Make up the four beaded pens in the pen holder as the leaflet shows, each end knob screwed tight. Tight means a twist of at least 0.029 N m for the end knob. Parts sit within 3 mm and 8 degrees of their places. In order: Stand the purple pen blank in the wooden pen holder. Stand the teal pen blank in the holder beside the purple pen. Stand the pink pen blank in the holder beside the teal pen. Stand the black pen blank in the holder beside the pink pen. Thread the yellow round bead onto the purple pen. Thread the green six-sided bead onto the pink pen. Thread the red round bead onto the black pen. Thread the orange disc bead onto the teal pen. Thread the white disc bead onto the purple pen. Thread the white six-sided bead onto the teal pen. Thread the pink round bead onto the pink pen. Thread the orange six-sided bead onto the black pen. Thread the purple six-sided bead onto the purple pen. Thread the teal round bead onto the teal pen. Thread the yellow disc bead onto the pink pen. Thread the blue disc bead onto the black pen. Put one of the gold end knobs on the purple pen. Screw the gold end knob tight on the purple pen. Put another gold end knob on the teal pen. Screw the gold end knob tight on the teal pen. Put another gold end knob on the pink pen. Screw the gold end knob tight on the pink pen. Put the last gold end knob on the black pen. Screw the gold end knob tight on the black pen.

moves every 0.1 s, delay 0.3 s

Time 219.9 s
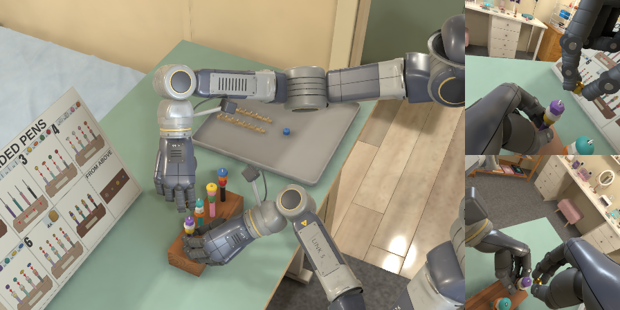C544 R476732454500600500503500400005t516536625i524556626m506555626r490541560l478540555e538706509 L477757452432557546556500583006t516464624i521444625m504442625r488448622l473447609e558749383

hold
hold
R502501501
hold
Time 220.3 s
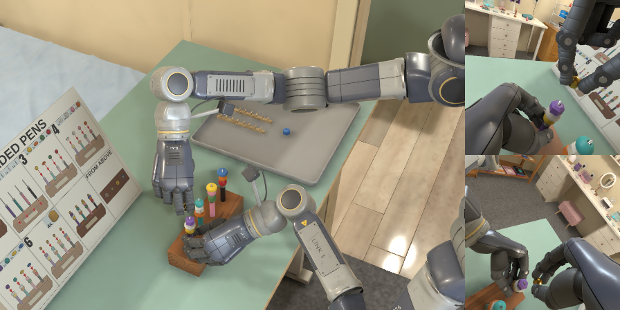C544 R476732453500600500504500400005t515536625i524556626m506556626r490541560l478540555e537706508 L477757452432557546556500583006t515464624i521444625m504442625r488448622l473447609e558749383

R502501501
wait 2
R504507499503500501500
R507512498505500503500
R507513498505500503500 Ll500501500
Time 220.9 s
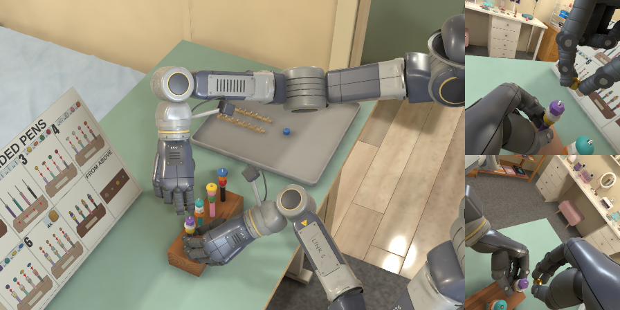C544 R476732453500600500504500400005t515536625i524556626m506556626r490541560l478540555e537706509 L477757452432557546556500583006t515464624i521444625m504442625r488448622l473447609e558749383

R505511499503500503500
R503509499e501501503
R502508500501500500500 Ll499499500
Lt500489497
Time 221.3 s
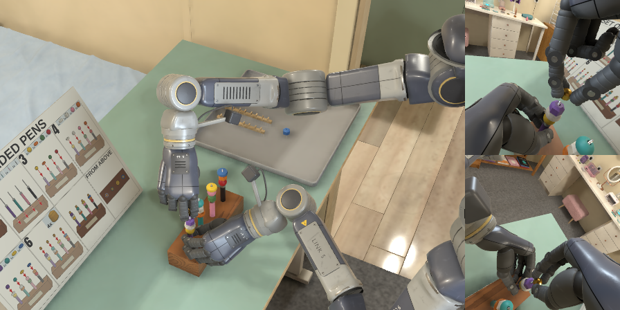C544 R478736453496600506504506400005t515536625i524556626m506556626r490541560l478540555e539709509 L477757452432557546556500583006t515464624i521444625m504442625r488448622l473447609e558749383

hold
hold
Rt501505499i499498499
Rt500502500i500499500m500499500
Rt500499500i500501500m500501500
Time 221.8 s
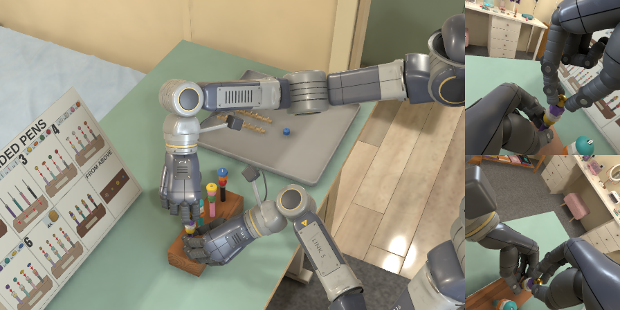C544 R478738453496600507504507400005t515535625i524555626m506556626r490541560l478540555e539709510 L477757452432557546556500583006t515464624i521444625m504442625r488448622l473447609e558749383

Rt500498500i500502500m500503500
Rt500497500i500504500m500504500
Rt500496500i500505500m500505500
Ri500506500m500505500r500500502l500500502
Rt500499499
Ri500502499m500501499r500501503
Rr500500502l500500502
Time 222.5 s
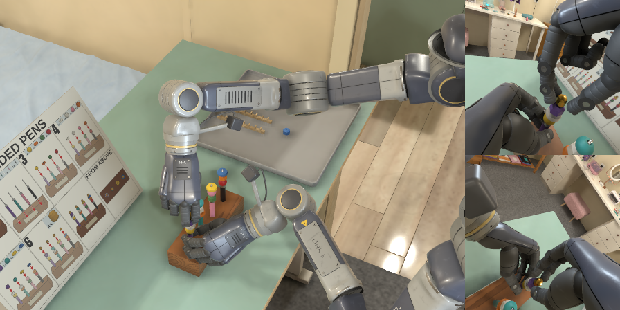C544 R478739453496600507504507400014t515531625i524560626m506560626r490541560l478540555e539709510 L477757452432557546556500583006t515464624i521444625m504442625r488448622l473447609e558749383

R501501500499500500500r500500502
R500502501496500498500 Lt501488496i500506498m500506498l500501500
R500502502493500496500r500500502l501500501
R501502502495500497500
R501501501498500499500r500499501
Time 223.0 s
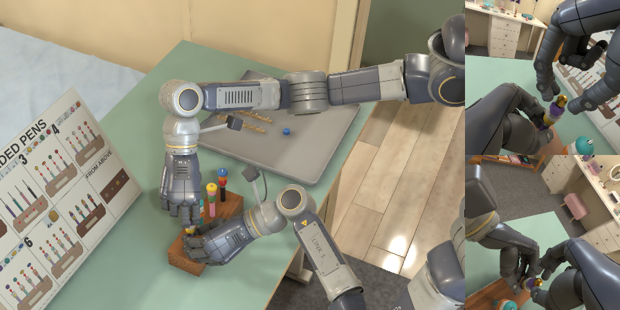C544 R478739453496600507504507400016t515531624i524563625m506562625r490541564l478540558e539710510 L477757452432557546556500583006t515464624i521444625m504442625r488448622l473447609e558749383

R501501500r500499501l500499501
Rt500503500i500497500m500497500
Rt500504500i500496500m500496500
Rm500496500
